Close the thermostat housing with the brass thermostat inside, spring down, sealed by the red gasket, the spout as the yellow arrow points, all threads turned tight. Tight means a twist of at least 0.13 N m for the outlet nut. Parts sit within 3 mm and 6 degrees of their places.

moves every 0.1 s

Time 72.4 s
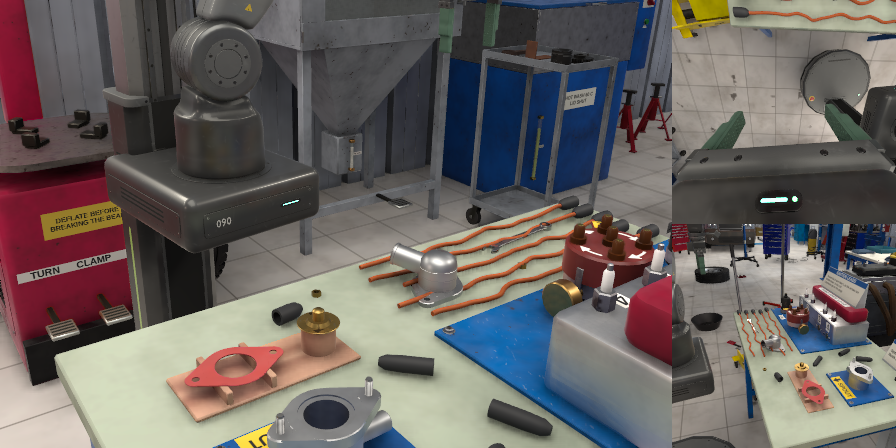C523 R561547558500600500423500436110e483442537

R499500499
R497501495500499500500
R494503489500497500460
R489506478500495500460
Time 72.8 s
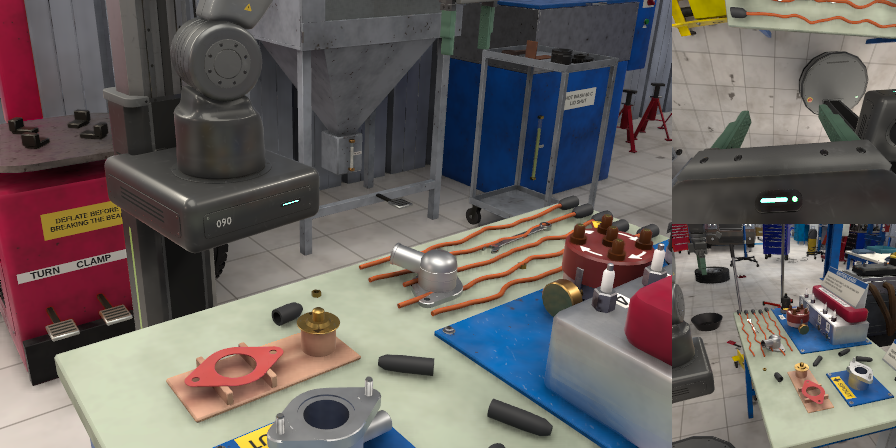C523 R559548555500600500426500433082e483442537

R484509466500494500460
R480512458500493500461
R478514454500493500500
R478514453500493500500
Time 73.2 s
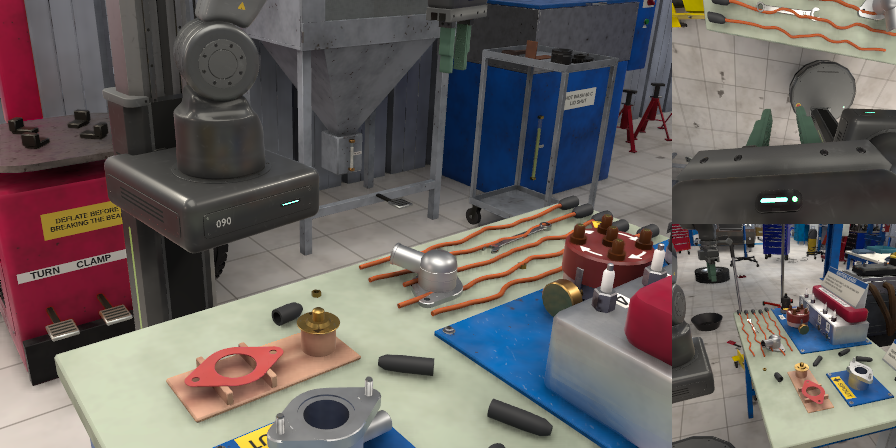C523 R551554537500600500433500426032e477440531

R478514453500493500500
R477515454499493500500
R477514454499493500500
R478514453500492500500
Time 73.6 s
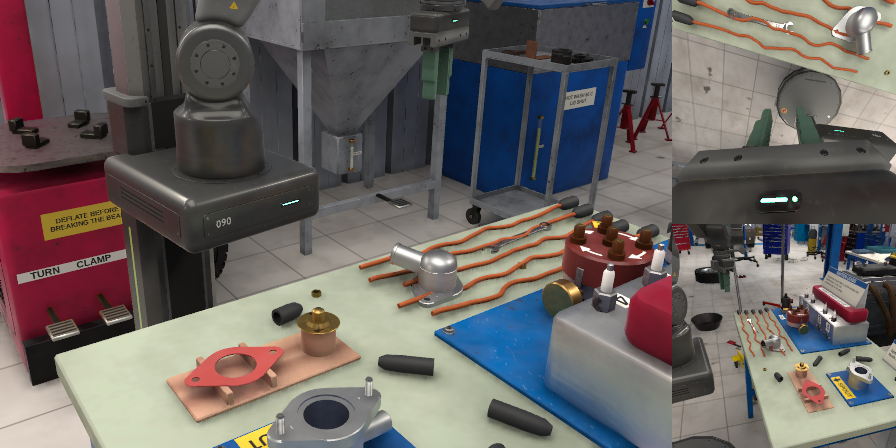C523 R540560516500600501442500419032e473439526

R478514453500492500500
R478514453499493500500
R478514453499493500500
R478515453499493500500
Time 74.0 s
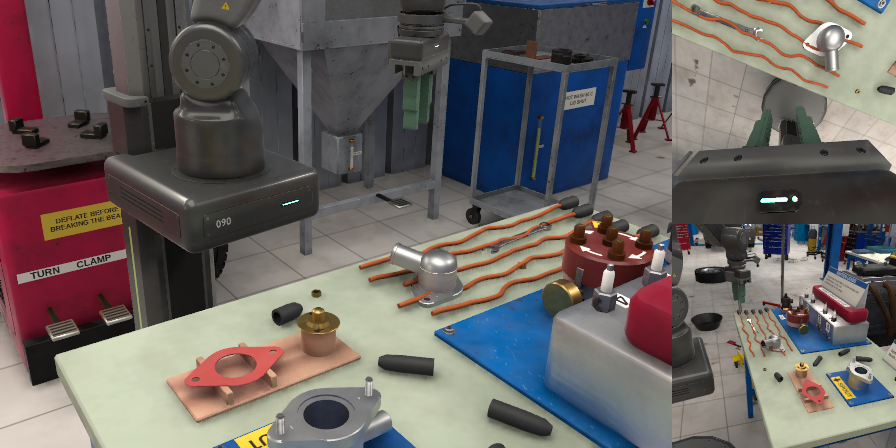C523 R530567496500600501451501413032e474439521

R478515453499493500500
R478514453499493500500
R478514453499493501500
R478515453499493501500
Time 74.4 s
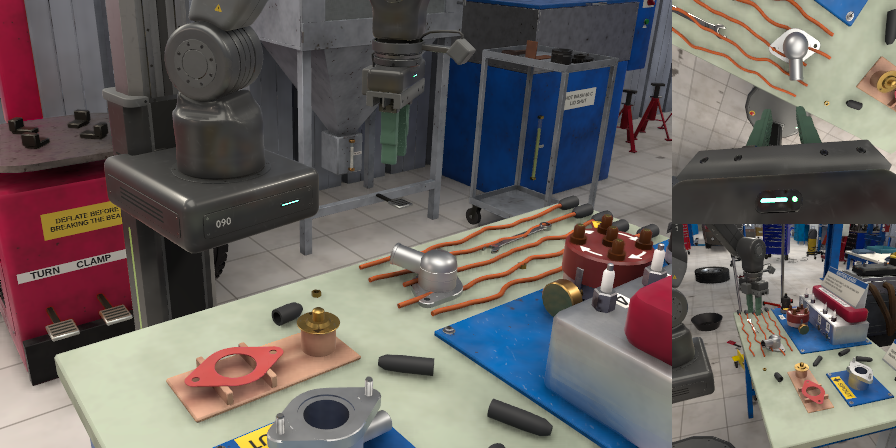C523 R520573476500600501461501408032e478440513

R478515453499492500500
R478514453499492500500
R478514453499493500500
R478515453499493500500
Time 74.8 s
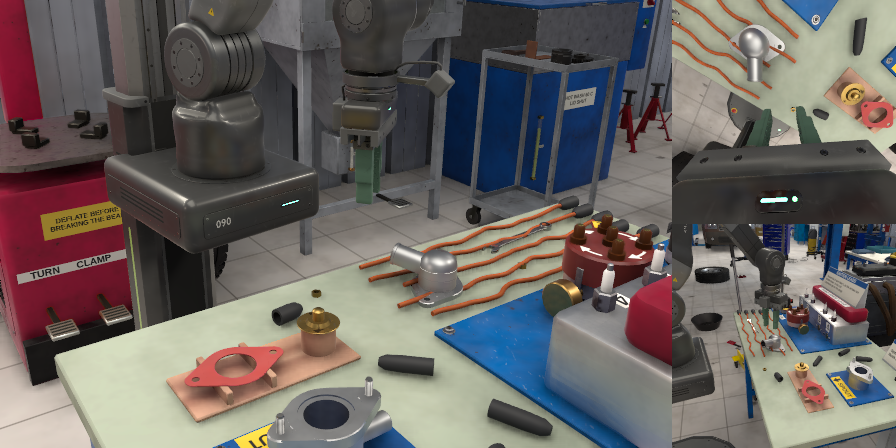C523 R510580456501600501472501404032e483443501

R478515453499493501500
R479516453499493501500
R479517454500493500500
R480519456500493500500
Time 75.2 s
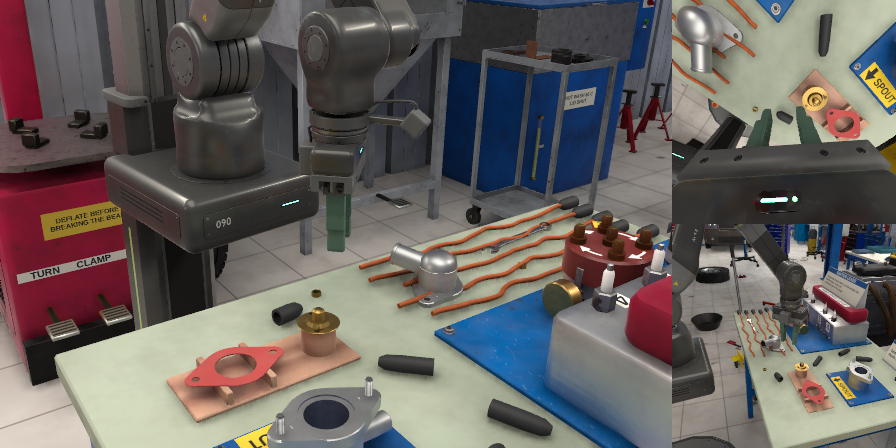C523 R500587436500600501482501402032e485449484

R481522459499493500500
R486521470499493500500
R492517483499495500500
R497510494499497501500
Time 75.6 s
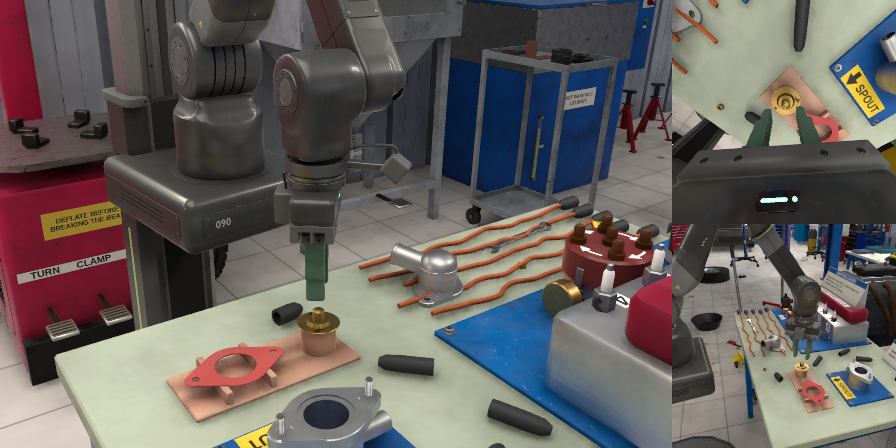C523 R495596424500600501491501400032e486456470

hold
R501500500
hold
R500500501
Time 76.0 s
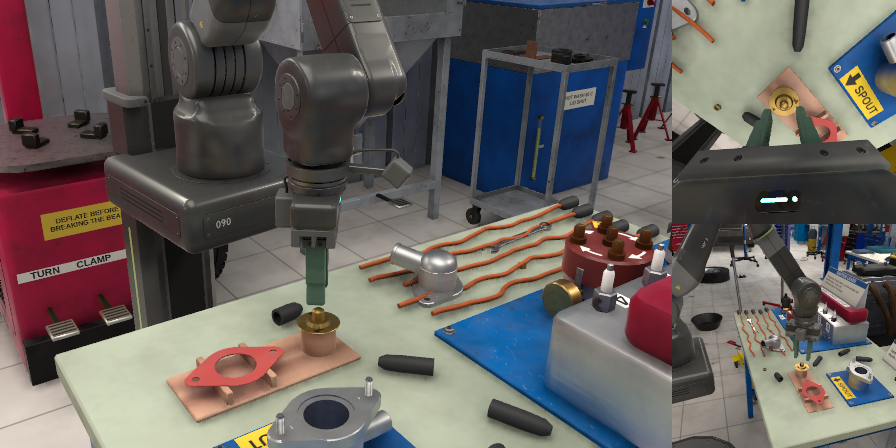C523 R495596424500600500492500400032e487457469

R500505501
R501514500
R501518499
R500516499
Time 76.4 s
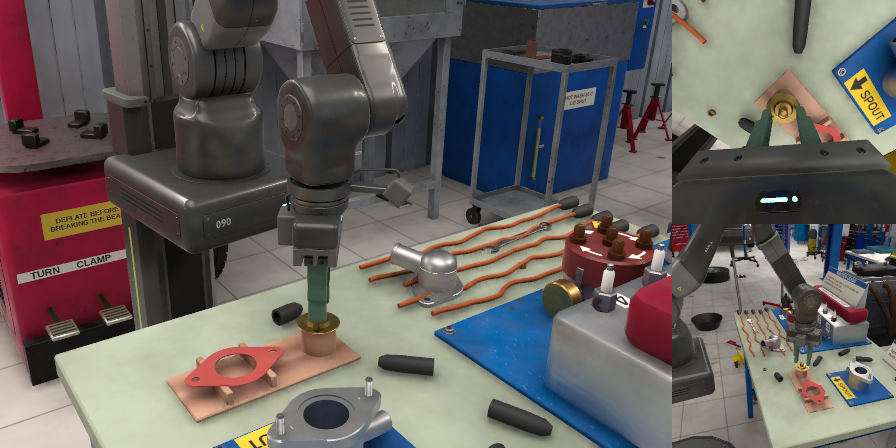C523 R496602424499600500492500400032e489461466

R499510501
hold
hold
R500499501500499499475
